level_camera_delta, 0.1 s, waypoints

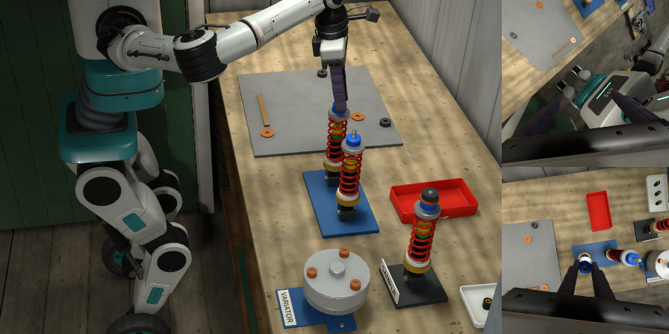R 194 876 1342, 17 99 -2, -16 0 -99, 30. L -125 657 1784, -22 91 -36, -36 -42 -83, 128. Base. Camera 1124, 0 62 78, 100 1 0

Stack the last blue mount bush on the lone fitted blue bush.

R500504500500500500472 L499500500500500500500 B500500500
